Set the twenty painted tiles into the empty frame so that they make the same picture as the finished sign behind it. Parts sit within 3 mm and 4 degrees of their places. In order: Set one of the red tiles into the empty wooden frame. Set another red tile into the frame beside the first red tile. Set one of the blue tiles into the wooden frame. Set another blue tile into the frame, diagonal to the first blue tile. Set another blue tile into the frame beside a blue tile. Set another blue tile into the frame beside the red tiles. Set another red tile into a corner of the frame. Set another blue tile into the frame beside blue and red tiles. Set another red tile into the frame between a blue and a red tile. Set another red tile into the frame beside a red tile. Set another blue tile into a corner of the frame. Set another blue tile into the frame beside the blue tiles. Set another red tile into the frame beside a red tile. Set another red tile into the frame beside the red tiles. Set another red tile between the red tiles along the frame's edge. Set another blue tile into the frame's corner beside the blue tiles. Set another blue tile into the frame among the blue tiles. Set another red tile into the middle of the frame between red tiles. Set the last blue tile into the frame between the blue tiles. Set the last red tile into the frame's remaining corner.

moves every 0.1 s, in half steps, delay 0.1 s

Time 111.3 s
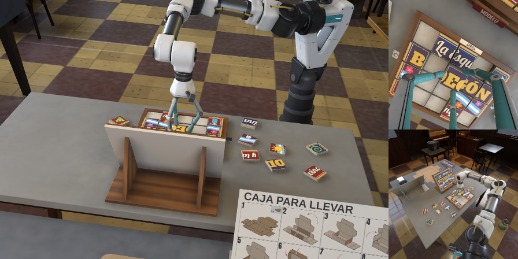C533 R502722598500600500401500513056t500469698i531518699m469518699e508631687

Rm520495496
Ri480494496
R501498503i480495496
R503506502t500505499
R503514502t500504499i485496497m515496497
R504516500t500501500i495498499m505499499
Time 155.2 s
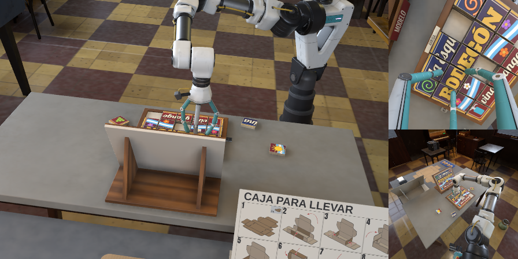C533 R517725596500600500514500599069t500461698i536521699m464521699e510626682

Ri500500501m497502501
R502494504i499500501m497502501
R505484503
R518474501e498506499
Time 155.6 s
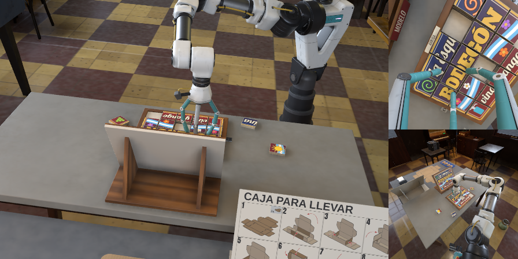C533 R518725596500600500513500599075t500458699i538522700m460523700e510626682

R538464498m502499500e499506497
R567462495500502500500m503498499e501508487
R600464490500504500500e502512471
R627472487m502499500
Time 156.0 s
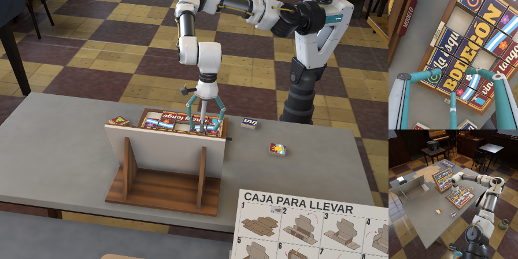C533 R524720595500600500514500599073t500458699i537522700m462522700e510626682

R641480486500506500500
R646490486
R649494485500506500500
R649498485501506498500
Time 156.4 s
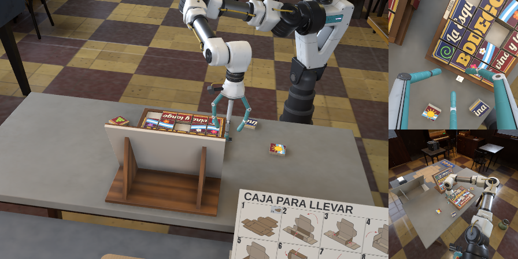C533 R547717592499600500517500599073t500458699i537522700m463521700e511629674

R649500485501506498500
R647508484500506500500
R646518486498506499500
R631526487
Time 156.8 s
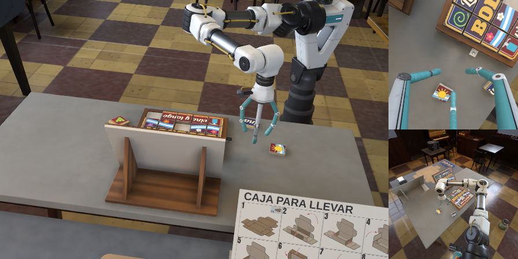C533 R572718589499600500520500598072t500458699i537522700m463521700e514641659

R609530491498504499500
R576528495
R545520498
R521510500
